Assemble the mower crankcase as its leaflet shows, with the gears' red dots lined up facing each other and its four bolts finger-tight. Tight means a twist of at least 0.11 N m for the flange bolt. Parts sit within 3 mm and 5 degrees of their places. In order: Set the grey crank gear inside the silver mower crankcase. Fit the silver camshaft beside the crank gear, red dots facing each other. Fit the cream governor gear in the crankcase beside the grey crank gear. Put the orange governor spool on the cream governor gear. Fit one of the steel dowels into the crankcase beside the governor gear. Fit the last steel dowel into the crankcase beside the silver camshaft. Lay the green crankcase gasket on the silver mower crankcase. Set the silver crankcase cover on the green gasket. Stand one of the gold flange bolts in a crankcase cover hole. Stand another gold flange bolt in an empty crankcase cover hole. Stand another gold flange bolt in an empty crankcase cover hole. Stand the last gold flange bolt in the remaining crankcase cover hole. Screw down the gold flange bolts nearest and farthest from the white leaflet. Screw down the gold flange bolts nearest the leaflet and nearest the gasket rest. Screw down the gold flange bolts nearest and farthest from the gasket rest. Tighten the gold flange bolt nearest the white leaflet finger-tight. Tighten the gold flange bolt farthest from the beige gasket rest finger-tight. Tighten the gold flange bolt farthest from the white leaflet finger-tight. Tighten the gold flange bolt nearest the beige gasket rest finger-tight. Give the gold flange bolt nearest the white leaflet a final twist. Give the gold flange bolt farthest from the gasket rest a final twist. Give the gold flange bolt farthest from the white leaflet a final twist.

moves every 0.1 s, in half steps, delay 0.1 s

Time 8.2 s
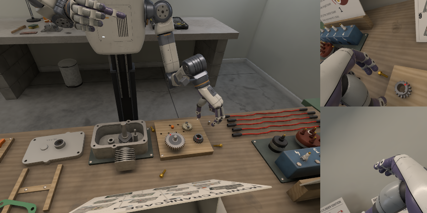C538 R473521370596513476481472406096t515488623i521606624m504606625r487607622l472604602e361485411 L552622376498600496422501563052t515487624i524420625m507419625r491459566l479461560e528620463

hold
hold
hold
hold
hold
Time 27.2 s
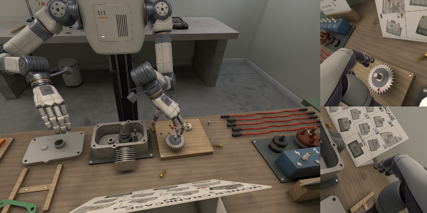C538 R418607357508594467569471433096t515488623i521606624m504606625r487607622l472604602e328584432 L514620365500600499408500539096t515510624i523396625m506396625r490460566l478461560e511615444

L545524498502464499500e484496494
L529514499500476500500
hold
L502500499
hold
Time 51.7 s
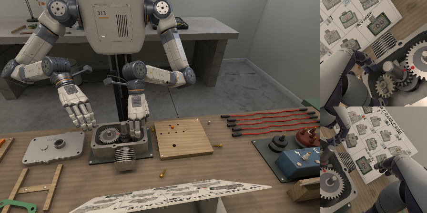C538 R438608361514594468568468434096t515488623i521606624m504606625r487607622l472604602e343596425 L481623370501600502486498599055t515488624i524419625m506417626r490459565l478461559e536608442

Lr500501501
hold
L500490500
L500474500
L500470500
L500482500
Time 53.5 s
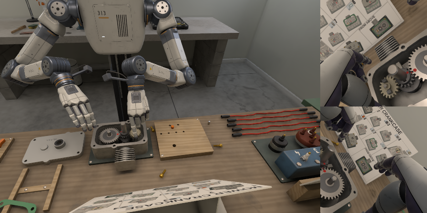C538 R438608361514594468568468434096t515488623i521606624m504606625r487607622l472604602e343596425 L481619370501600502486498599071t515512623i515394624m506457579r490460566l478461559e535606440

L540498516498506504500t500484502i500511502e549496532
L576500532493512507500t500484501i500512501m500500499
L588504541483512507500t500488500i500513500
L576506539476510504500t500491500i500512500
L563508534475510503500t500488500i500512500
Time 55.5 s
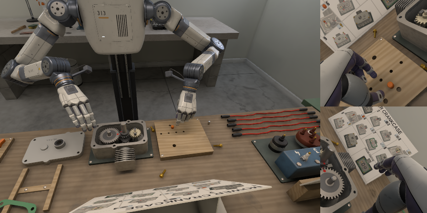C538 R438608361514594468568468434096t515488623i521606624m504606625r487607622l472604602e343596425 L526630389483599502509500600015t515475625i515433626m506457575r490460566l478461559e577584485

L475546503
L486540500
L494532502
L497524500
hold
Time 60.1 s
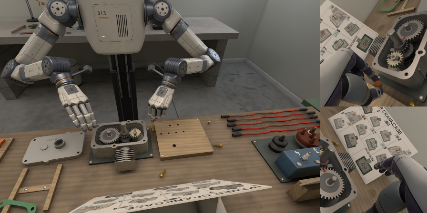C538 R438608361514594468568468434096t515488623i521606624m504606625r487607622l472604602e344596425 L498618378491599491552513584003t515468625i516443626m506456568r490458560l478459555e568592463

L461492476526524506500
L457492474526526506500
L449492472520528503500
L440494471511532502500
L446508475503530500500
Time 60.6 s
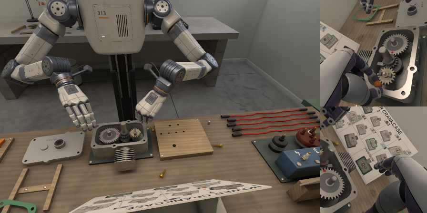C538 R438608361514594468568468434096t515488623i521606624m504606625r487607622l472604602e344596425 L486616372488599512571500571003t515468625i516443626m506456568r490458560l478459555e559591444

L463530482500520500500
L484536491500510500500
hold
hold
L501500502
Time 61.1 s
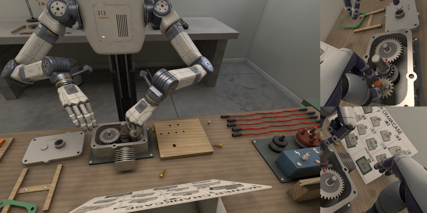C538 R439607361514594468568468434096t515488623i521606624m504606625r487607622l472604602e344596425 L481621369489598514577500563003t515468625i516443626m506456568r490458560l478459555e554593440

hold
L500502500
L498508497
L497514495503500500500
L495516496
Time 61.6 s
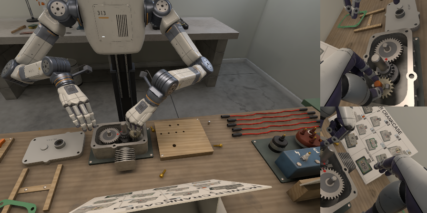C538 R438608361514594468568468434096t515488623i521606624m504606625r487607622l472604602e343596425 L481623369489598514577500563003t515468625i516443626m506456568r490458560l478459555e553593440

L499514498
hold
hold
L500500500
hold
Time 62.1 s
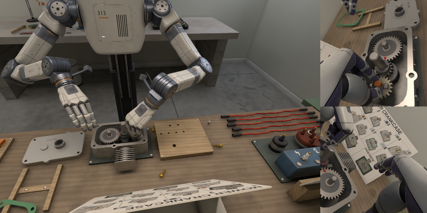C538 R438608361514594468568468434096t515488623i521606624m504606625r487607622l472604602e343596425 L480624369489598515577499563003t515468625i516443626m506456568r490458560l478459555e553594440

hold
L498504501
L498508501
L500506500
hold
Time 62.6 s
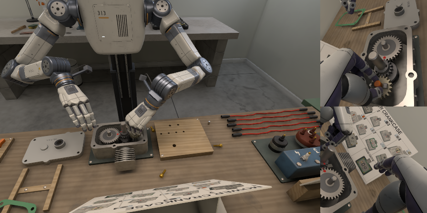C538 R438608361514594468568468434096t515488623i521606624m504606625r487607622l472604602e343596425 L480626369489598515577499563003t515468625i516443626m506456568r490458560l478459555e553594440

hold
Lt500497499i500503499
Lt501500500i500501500
Lt500502500i500498500
Lt500504500i500496500
Lt500507499i499491499m500500502r500500501l500501501
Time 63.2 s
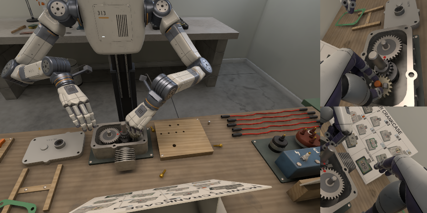C538 R438608361514594468568468434096t515488623i521606624m504606625r487607622l472604602e343596425 L480625369489598515577499563006t515469625i516442626m506456568r490458560l478459555e553594440

Lt500504500r500501503l500500502
Lt500501500i499495500m500499503r500502503l500500502
Lm500500502r500501503l500500502
L500494500t500498500m500500502r500500502
L500484500i500501500m500500502r500500502l500500502
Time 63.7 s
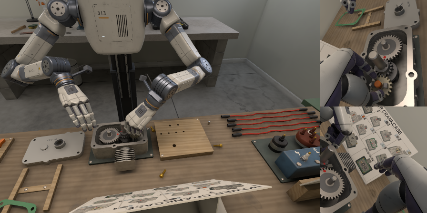C538 R438608361514594468568468434096t515488623i521606624m504606625r487607622l472604602e343596425 L480625369489598515577499563014t515473625i515433626m507456571r490460563l478460557e553594440

L500472500m500500502r500500502
L500462500m500500502l501500501
L500466500
L500480500m500500501l501501500
Ll500501501
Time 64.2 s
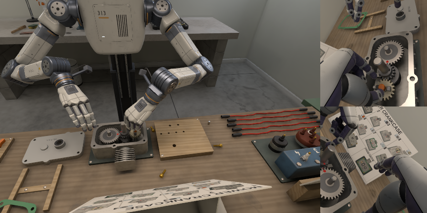C538 R438608361514594468568468434096t515488623i521606624m504606625r487607622l472604602e343596425 L480618369489598515577499563012t515472625i515434626m507456573r490460566l479460559e554592438

hold
hold
R500500500498486504500 L520482508496502498500
R500500500495470511500 L545468519494504495500
R499500498495462513500 L577472529489506491500t500501500
R500500500495462513500 L594490539486508490500
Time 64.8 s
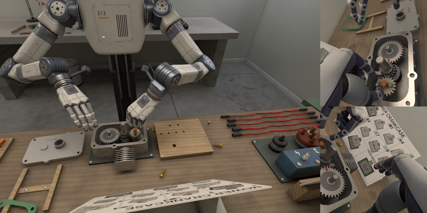C538 R438608361514594468577470444096t515488623i521606624m504606625r487607622l472604602e340591422 L486614371492599512578499562012t515472625i515434626m507456574r490460566l478461560e560589442

R500500500495462513500 L603500543480508489500
R501500502494464512500 L601506544476508490500
R500500500497476507500 L598510542472508488500
L596512543469508487500
L595516541472508488500
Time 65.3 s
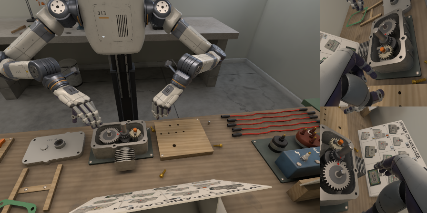C538 R438608361514594468592476469096t515488623i521606624m504606625r487607622l472604602e338585419 L512615381502600491583504556013t515473625i515434626m507456574r490460566l478461560e577581467

L598520542478508489500
L598522539489508491500
L600526538496508491500
L602530538499508491500
R500500500 L604534540499508491500
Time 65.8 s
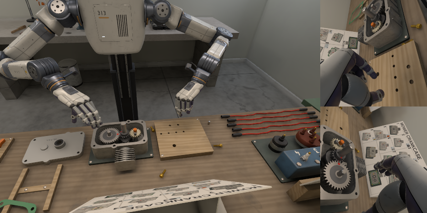C538 R438608361514594468592476469096t515488623i521606624m504606625r487607622l472604602e338585419 L534619390508597477586504550013t515473625i515434626m507456574r490460566l478461560e585568485

L601536539494508492500
L599540540490508490500
L599542540486510490500
L592540538487510492500
L562526522491506494500
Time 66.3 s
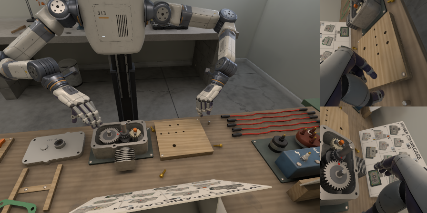C538 R438608361514594468592476468096t515488623i521606624m504606625r487607622l472604602e338585419 L563630400514594469590500543013t515473625i515434626m507456574r490460566l478461560e588546495

L526510509
hold
hold
hold
hold
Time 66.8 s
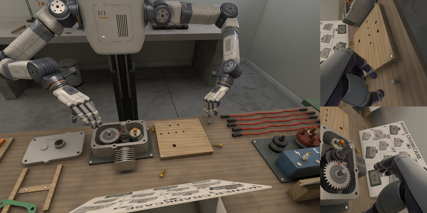C538 R438608361514594468592476468096t515488623i521606624m504606625r487607622l472604602e338585419 L568632402515593466591500541013t515473625i515434626m507456574r490460566l478461560e589544495

L496522505
L494542509
L496552508
L500546503
L500536500
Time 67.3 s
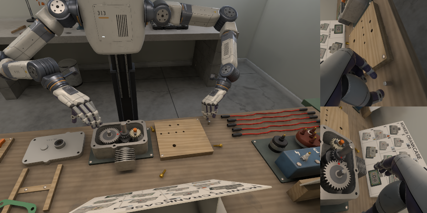C538 R438608361514594468592476468096t515488623i521606624m504606625r487607622l472604602e338585419 L567639404515593466591500541013t515473625i515434626m507456574r490460566l478461560e588552496

L500524497
L500512497
hold
L500500500
hold
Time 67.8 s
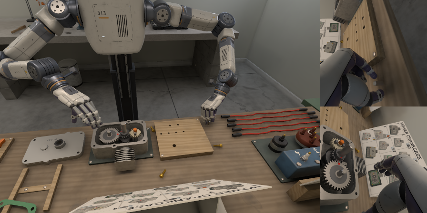C538 R438608361514594468592476468096t515488623i521606624m504606625r487607622l472604602e338585419 L567644403515593466591500541013t515473625i515434626m507456574r490460566l478461560e587556496

hold
Lt500494500i501506500
hold
Lt500494500i501506500
Lt500494500i500506500
Lt500495500i500506500
Lt500494500i501506500
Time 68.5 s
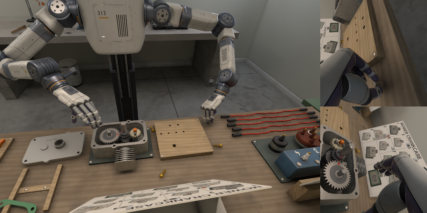C538 R438608361514594468592476468096t515488623i521606624m504606625r487607622l472604602e338585419 L567644403515593466591500541001t515465625i516442626m507456574r490460566l478461560e587556496

Lt500497499i501504499
Lt500493497i501508497m500500499r500500499l501500499
Lt501489496i502512495m500500497r500500497l501500497
Lt502487495i502512495
Li502512496m500500497r500500497l501500497
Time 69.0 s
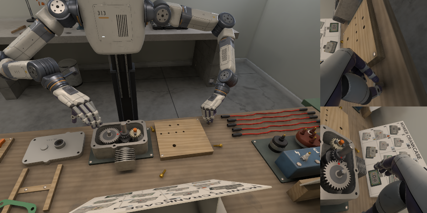C538 R438608361514594468592476468096t515488623i521606624m504606625r487607622l472604602e338585419 L567644403515593466591500541000t515464624i516444626m507456572r490460564l479461558e587556496

Lt502488496m500500497r500500497l501500498
Lm500500497l501500498
Li502513495m500500497r500500497l500500498
L500494500
L500484500m500500497r500499497l500500498
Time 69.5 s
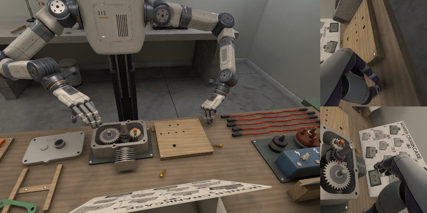C538 R438608361514594468592476468096t515488623i521606624m504606625r487607622l472604602e338585419 L567644403515593466591500541000t515463624i516444626m507456567r490460560l479461554e587555496

L494468499
L482454495500504500500m500500497r500499498l500499498
L460448492500510500500
L432452487500516500500
L412460483500520500500m500499499r500499499l500499499
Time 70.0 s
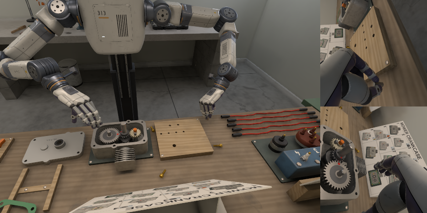C538 R438608361514594468592476468096t515488623i521606624m504606625r487607622l472604602e338585419 L560633402514593465593500536000t515463624i516444626m507456564r490459557l478460552e588550495

L406464481500522500500
L404466482501524502500e493554476
L404468482503524500500r499499499l500499499e490560465
L403470480504522499500
L400472480506522498500
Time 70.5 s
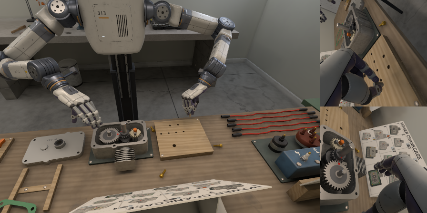C538 R438608361514594468592476468096t515488623i521606624m504606625r487607622l472604602e338585419 L535625397507593465599499516000t515463624i516444626m507455563r490458556l478458551e586564489

L400474480504524499500
L400476480503524500500
L401480481500524500500
L401484481497524502500
L401486481495524503500
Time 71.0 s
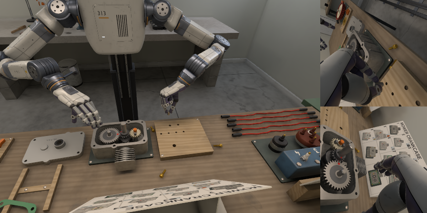C538 R438608361514594468592476468096t515488623i521606624m504606625r487607622l472604602e338585419 L510619392500594465600498496000t515463624i516444626m507455563r490458556l478458551e578580472

L399488481495524503500
L399490481497524502500
L397494479498524501500
L402498478500524503500
L403500480501524502500
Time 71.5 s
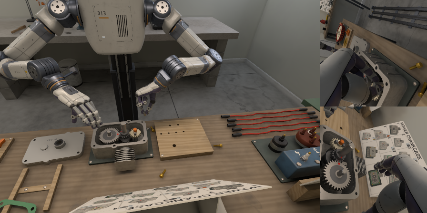C538 R438608361514594468592476468096t515488623i521606624m504606625r487607622l472604602e338585419 L484617387491593464597500475000t515463624i516444626m507455563r490458556l478458551e565591452

L421512485500520500500
L450530491500512500500
L479534498
L494520502498502501500
hold
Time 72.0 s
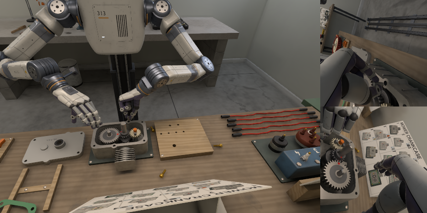C538 R438608361514594468592476468096t515488623i521606624m504606625r487607622l472604602e338585419 L472622385487593466594500465000t515463624i516444626m507455563r490458556l478458551e556595445

hold
hold
L499508498
L497514500499500498500
L497516500
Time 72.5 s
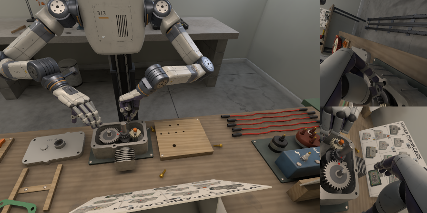C538 R438608361514594468592476468096t515488623i521606624m504606625r487607622l472604602e338585419 L472624385487593465594500465000t515463624i516444626m507455563r490458556l478458551e556595445

L497512500499500498500
hold
L500508500
hold
hold
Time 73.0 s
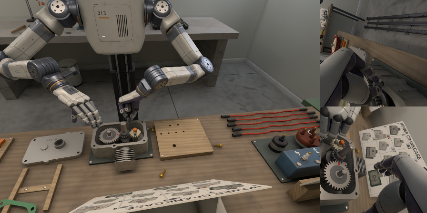C538 R438608361514594468592476468096t515488623i521606624m504606625r487607622l472604602e338585419 L472625385488593464594499465000t515463624i516444626m507455563r490458556l478458551e556596445

hold
L500496497
L500486497
L500486497
hold
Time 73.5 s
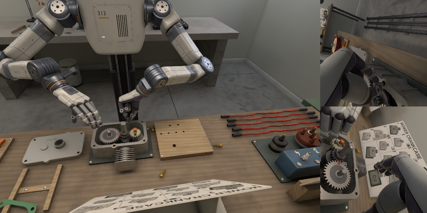C538 R438608361514594468592476468096t515488623i521606624m504606625r487607622l472604602e338585419 L472623384488593464594499465000t515463624i516444626m507455563r490458556l478458551e556595444

hold
hold
hold
L498506501502500503500
L498512501
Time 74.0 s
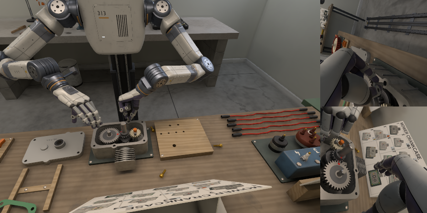C538 R438608361514594468592476468096t515488623i521606624m504606625r487607622l472604602e338585419 L472623385488593464594499465000t515463624i516444626m507455563r490458556l478458551e556595444

L500514503504500502500
L498512501
L500508500
hold
hold
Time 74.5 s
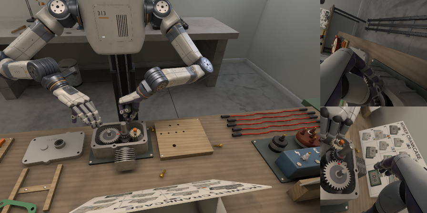C538 R438608361514594468592476468096t515488623i521606624m504606625r487607622l472604602e338585419 L471625385486593467594501465000t515463624i516444626m507455563r490458556l478458551e556596445

L500500500
hold
L500502500
L500504500
L500504500
hold
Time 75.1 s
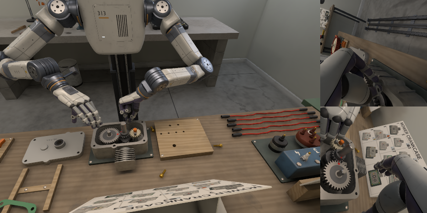C538 R438608361514594468592476468096t515488623i521606624m504606625r487607622l472604602e338585419 L471626385486593466594501465000t515463624i516444626m507455563r490458556l478458551e556596446

hold
Lt501494499i501506498
Lt501500500i500501500
Lt500502500i500498500
Lt500504500i499496500
Lt500507499i499492499m500500502r500501502l500501501
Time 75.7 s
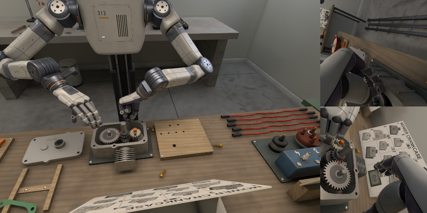C538 R438608361514594468592476468096t515488623i521606624m504606625r487607622l472604602e338585419 L471626385486593466594501465001t515465624i516443626m507455563r490458556l478458551e556596446

Lt500507500m500499504r501503503l501503503
Lt500506500i499496500m500500505r500501506l500501504
Lt500501500i500499500m499502507l501501503
L500496500t500498500r500500503l501501506
L500486500r500500502
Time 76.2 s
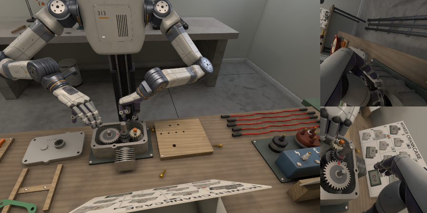C538 R438608361514594468592476468096t515488623i521606624m504606625r487607622l472604602e338585419 L471626385486593466594501465011t515472624i515436625m506456570r490459562l478460555e556596445

L500472500m500500502r500500502
L500460500m500500502r500500502
L500464500r500500502
L500480500m500499502r500500502
hold
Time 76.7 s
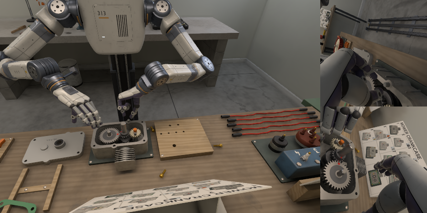C538 R438608361514594468592476468096t515488623i521606624m504606625r487607622l472604602e338585419 L471619385486593466594501465009t515470624i515436625m506457573r490460565l479461559e556594443

hold
hold
Rm500499500
Ri498500500m500485500r500492501l500499501
Ri496500500m500453485r500462496l502480507
Ri495500500m501445465r502437471l505448499
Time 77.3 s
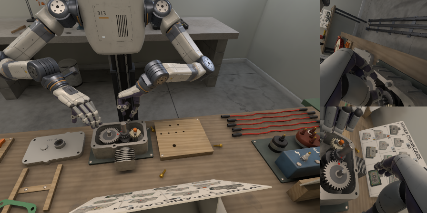C538 R438608361514594468592476468093t515488623i519606624m504586624r487593623l472599605e338585419 L471619385486593466594501465009t515470624i515436625m506456574r490460566l479461559e556594443

Rm502458453r502446450l507437471
Ri498500500m502482464r502473451l505458452
Rr501495473
Rl500500484
Rr500501497l500501496
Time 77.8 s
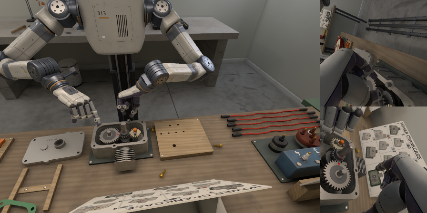C538 R438608361514594468592476468072t515488623i516605624m506544575r490540568l478538562e338585419 L471619385486593466594501465009t515470624i515436625m506456574r490460566l479461559e556594443

R514502500500492503500t500511501i500489501l501501497 L500490500500496500500
R543504499503480508500r500500499 L503472500501488502500
R567508497504470512500t500514501i500487501 L507464500504476502500
R575510496501464512500t500512500i500487500 L510476500504468502500
R572514498499464508500t500513500i500487500 L510488500504462502500
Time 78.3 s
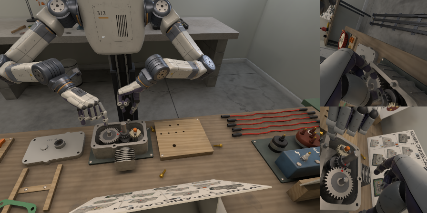C538 R449609361513595472597483486048t515503624i516589625m506544575r490540566l479539560e348586410 L473613385490594467598502479009t515470624i515436625m506456574r490460566l479461559e558593444

R570516499497466507500t500513500i500488500 L508492501507460503500
R567520502500468510500t500512500i500488500 L508492501507460503500
R565522498501470516500t500510500i500488500 L508494501507462503500
R564526497504472519500t500509500i500488500 L510494500504462502500
R567528497505470521500t500509500i500489500 L512492499504460502500
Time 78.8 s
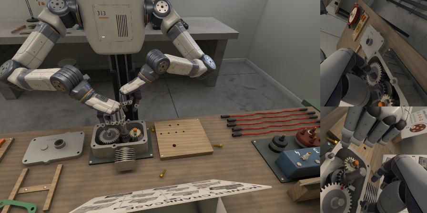C538 R466615360509597476599494513021t515520624i516570625m506543575r490540566l479539559e366585399 L475611385499595470599505513009t515470624i515436625m506456574r490460566l479461559e559594448

R568534499504470519500t500510500i499495500 L513492501505460504500
R570536499500468517500t500506500i500497500 L510492500503460505500
R556532500499474513500t500503499i500494499m500500499r500500499 L510494500503460505500
R529516499t500503500i500498500 L510494500503462505500
Rt500503499i500497499 L510494500503462505500
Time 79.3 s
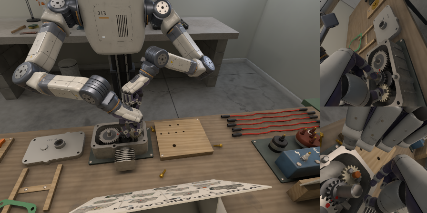C538 R481622360502598479593506535008t515529624i516561625m506543574r490540566l479539559e385583393 L479610386505597474588508547009t515470624i515436625m506456574r490460566l479461559e559597451

R497500500500500500500t500502500i500501500 L508494501503460505500
Rt500502499i500497499 L507494503503460505500
Rt500498501i500502501 L510494500503462505500
Rt500503500i500498500 L512496499503462505500
Rt500507498i501494498m500500497r500501498l500500498 L512496499501460504500
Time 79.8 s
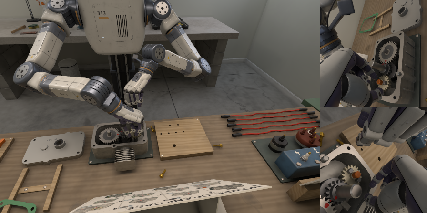C538 R480622360502598479593506535006t515531624i516561625m506543574r490540566l479539559e385583393 L481608386509598480567509574009t515470624i515436625m506456574r490460566l479461559e555601453

Rt500501500i500501500m500500501r500500501l500499500 L510494500501460504500
Rt500498501m500500501r500500501l500500501 L511496502501462504500
L511496502501460504500
L511496502499460506500
L510496500499460506500
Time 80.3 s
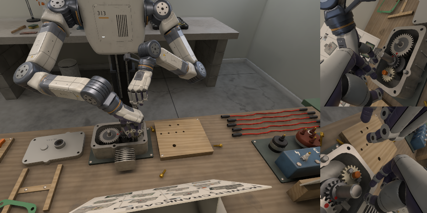C538 R480622360502598479593506535006t515532625i516561625m506544574r490540566l479539560e385583393 L484607386510598484536512592009t515470624i515436625m506456574r490460566l479461559e549606453

L510496500499462506500
L510496500499462506500
L511498502499462506500
L511498502499460506500
L510498500498460504500
